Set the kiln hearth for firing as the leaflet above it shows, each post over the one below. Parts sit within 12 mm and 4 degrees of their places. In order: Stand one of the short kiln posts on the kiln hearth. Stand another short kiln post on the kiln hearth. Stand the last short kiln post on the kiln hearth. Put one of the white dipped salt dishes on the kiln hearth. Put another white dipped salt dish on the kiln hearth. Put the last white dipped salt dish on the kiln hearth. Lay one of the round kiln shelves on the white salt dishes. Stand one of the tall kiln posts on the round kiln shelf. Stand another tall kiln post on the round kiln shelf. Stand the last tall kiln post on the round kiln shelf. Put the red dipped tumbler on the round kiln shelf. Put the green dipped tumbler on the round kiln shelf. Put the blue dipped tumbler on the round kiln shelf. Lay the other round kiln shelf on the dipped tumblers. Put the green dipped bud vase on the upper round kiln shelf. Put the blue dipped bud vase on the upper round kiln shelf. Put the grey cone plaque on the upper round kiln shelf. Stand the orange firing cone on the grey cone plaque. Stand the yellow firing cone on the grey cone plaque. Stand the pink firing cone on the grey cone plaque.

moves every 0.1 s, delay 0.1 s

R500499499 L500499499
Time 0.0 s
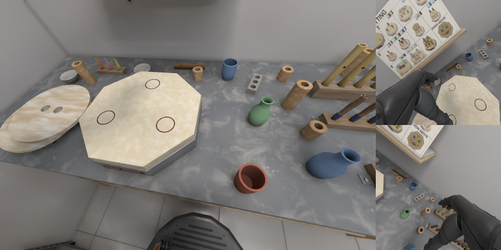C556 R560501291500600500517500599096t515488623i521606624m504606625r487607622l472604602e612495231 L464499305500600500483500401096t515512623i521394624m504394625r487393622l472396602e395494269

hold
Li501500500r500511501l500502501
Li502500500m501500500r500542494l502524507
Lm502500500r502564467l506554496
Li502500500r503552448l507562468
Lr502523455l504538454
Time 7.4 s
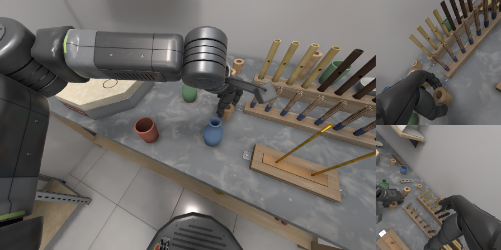C556 R560501291500600500517500599096t515488623i521606624m504606625r487607622l472604602e612495231 L521574316500600500436500423045t515484624i524424626m507424625r490460566l479461560e426522299

L499498499t500496500i500506500m500505500
Lt500496500i500506500m500505500
Lt500496500i500501500m500505500
Lt500499500i500502500m500501500
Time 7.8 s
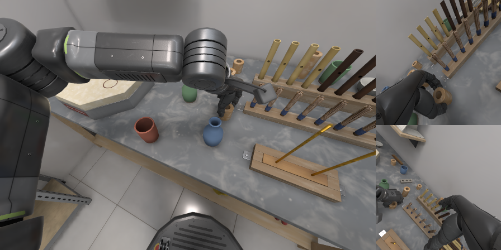C556 R560501291500600500517500599096t515488623i521606624m504606625r487607622l472604602e612495231 L521575316500600500436500423034t515479625i524430626m507430626r490460566l479461560e426522299

Lt500493499i499504499m500502499r500500499l500500499
Lt501488497i499507498m499505498r500500497l501500497
Lt501489498
Lt501488497i499507498m500506498r500500497l501499497
Li499508499r500500497l501500497
hold
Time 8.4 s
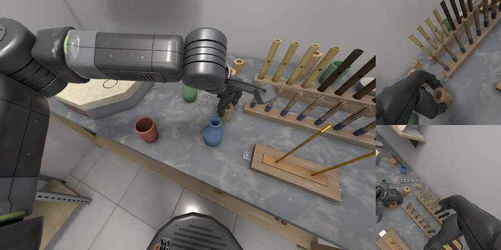C556 R560501291500600500517500599096t515488623i521606624m504606625r487607622l472604602e612495231 L521575316500600500436500423032t515478624i524431625m506432625r490460563l479461557e426522299

Lr500500497l500500498
Lt501487498r500500497l500500498
Ll500500498
Li499508498r500499498l500499498
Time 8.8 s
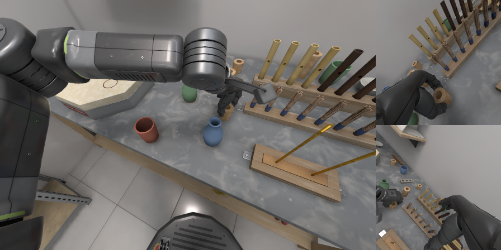C556 R560501291500600500517500599096t515488623i521606624m504606625r487607622l472604602e612495231 L521575316500600500436500423031t515478624i524432626m507432625r490460560l479461554e426522299

L499493499t501486497m499506498r500499498
L498483499
L491471501r499499499l500499499
L480463504t501485497m500506498e483483491
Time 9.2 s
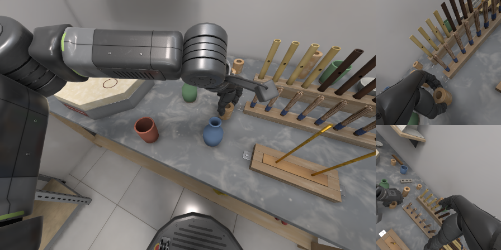C556 R560501291500600500517500599096t515488623i521606624m504606625r487607622l472604602e612495231 L521572316500600500436500423031t515478624i524432626m506432625r491459557l479460552e426521299

L468461507t501484497i499509498r499499499l500499499
L459463509r500498499
L453468511
L449472512
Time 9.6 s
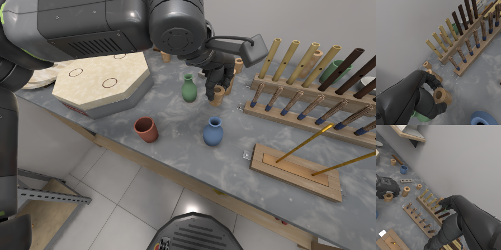C556 R560500291500600500517500599096t515488623i521606624m504606625r487607622l472604602e612495231 L510558319500600500436500423031t515478624i524432626m506432625r490458556l478458551e415515294

L447476513e459503482
L447480513e462504479
L447482513e465505479
L446486513e465509478
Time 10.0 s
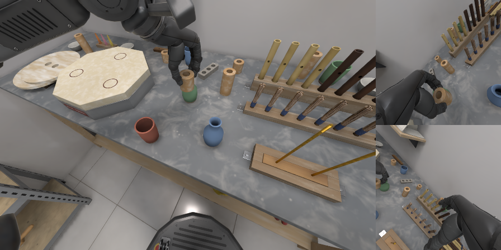C556 R560501291500600500517500599096t515488623i521606624m504606625r487607622l472604602e612495231 L490548324500600500436500423031t515478625i524432626m506432625r490457556l478458551e399517287

L445488515
L445492514
L444495514
L444498514
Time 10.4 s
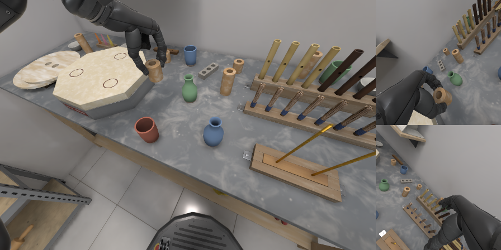C556 R560501291500600500517500599096t515488623i521606624m504606625r487607622l472604602e612495231 L468544330500600500436500423031t515478625i524432626m506432625r490457556l478458551e386521278

L444502514e477513479
L445506514e480512479
L447509513e483512481
L450513513e486512484
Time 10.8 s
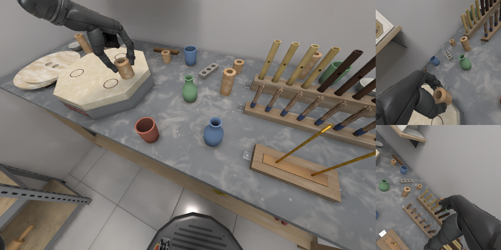C556 R560501291500600500517500599096t515488623i521606624m504606625r487607622l472604602e612495231 L446545335500600500436500423031t515478625i524432626m506432625r490457556l478458551e376527269

L458514511
L468513508
L480509504
L491503501
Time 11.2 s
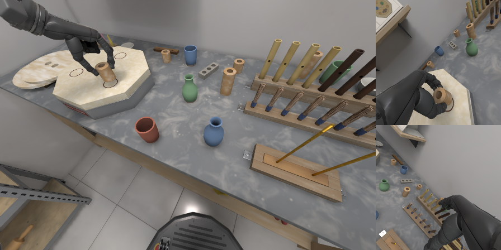C556 R560501291500600500517500599096t515488623i521606624m504606625r487607622l472604602e612495231 L429550339500600500436500423031t515478625i524432626m506432625r490457556l478458551e371531262

L499499500
hold
hold
hold
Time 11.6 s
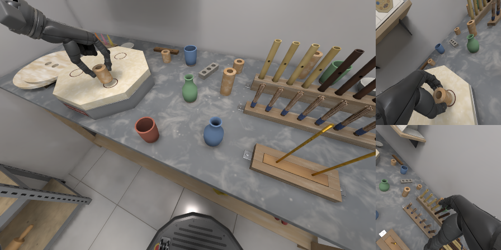C556 R560501291500600500517500599096t515488623i521606624m504606625r487607622l472604602e612495231 L425552340500600500436500423031t515478625i524432626m506432625r490457556l478458551e371532262

hold
L502498498
hold
L502498499
hold
L501498499
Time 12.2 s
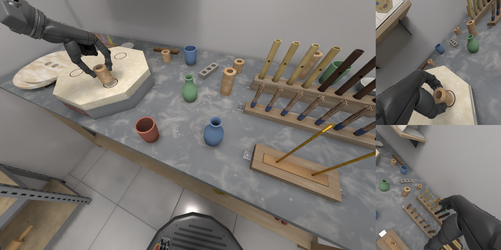C556 R560501291500600500517500599096t515488623i521606624m504606625r487607622l472604602e612495231 L426552340500600500436500423031t515478625i524432626m506432625r490457556l478458551e371532262

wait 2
L501501500499500499500
L501504501498500498500
L500508501498500498500
L500509500498500499500
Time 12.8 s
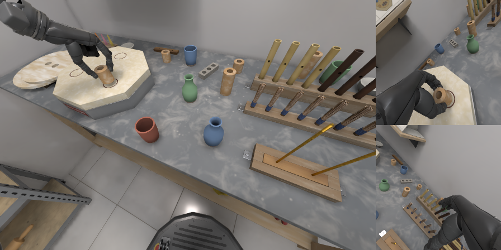C556 R560501291500600500517500599096t515488623i521606624m504606625r487607622l472604602e612495231 L426553341502600498436500423031t515478625i524432626m506432625r490457556l478458551e371532262

L500506499
hold
L501499499
hold
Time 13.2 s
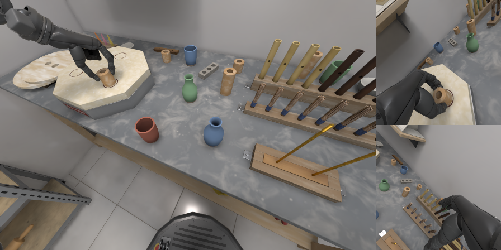C556 R560501291500600500517500599096t515488623i521606624m504606625r487607622l472604602e612495231 L426556341502600497436499423031t515478625i524432626m506432625r490457556l478458551e371533262

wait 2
Lt502488498i499507498m500504499
Lt501496499i500503499m500501499
Lt500501500i500499500m500499500
Li500498500
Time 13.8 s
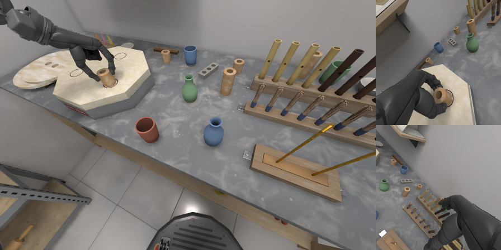C556 R560501291500600500517500599096t515488623i521606624m504606625r487607622l472604602e612495231 L426556341502600497436499423032t515479625i524432626m506432625r490457556l478458551e371533262

Lt500501500i500498500m500498500
Lt500502500i500497500m500497500
Lt500505500i500493500m500494500r500501501l500501501
Lt500510500i500489500m500489500r500501502
Lt500512499i500486499m500486500r500502506l500501504
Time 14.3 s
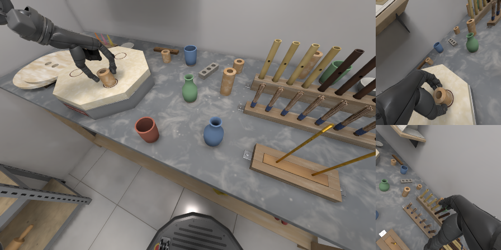C556 R560501291500600500517500599096t515488623i521606624m504606625r487607622l472604602e612495231 L426556341502600497436499423042t515483625i524425626m506427625r490458556l478459551e371533262

Lt500508500r500501504
Li500495500r500502504l501501506
Lr500502503
Lr500501503l501501504
